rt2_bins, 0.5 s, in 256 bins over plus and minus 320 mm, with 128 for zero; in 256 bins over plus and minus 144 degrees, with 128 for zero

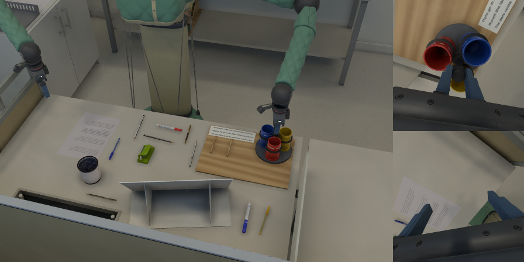R 563 -423 221, 0 0 -100, -78 -63 0, 110. L 608 691 151, 0 1 -100, -100 -6 0, 24. Base. Camera 1947 601 1519, -67 -14 -72, -17 98 -3

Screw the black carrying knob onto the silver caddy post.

0 128 128 128 128 128 128 0 128 128 128 127 129 76 254 128 128 128
